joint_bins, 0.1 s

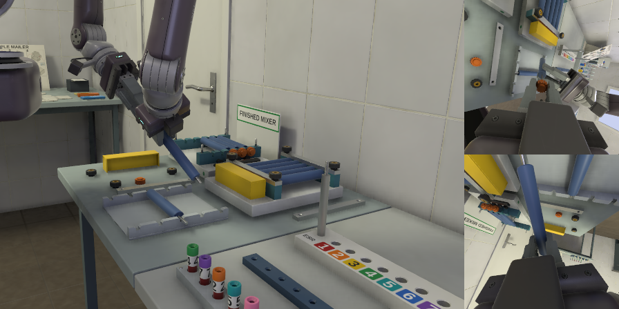R joints 3 56 -2 138 -62 -55 132, 387 -45 144, 30 71 -64, -90 -1 -43, 21. L joints -2 23 33 127 -63 -51 73, 362 22 196, 29 -71 -64, 3 -67 75, 23. Torso joints 834. Base. Camera 43 -875 339, 51 82 -25, 85 -52 3

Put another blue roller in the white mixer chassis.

128 128 128 128 128 128 128 0 125 130 129 126 131 128 127 0 128 128 128 128
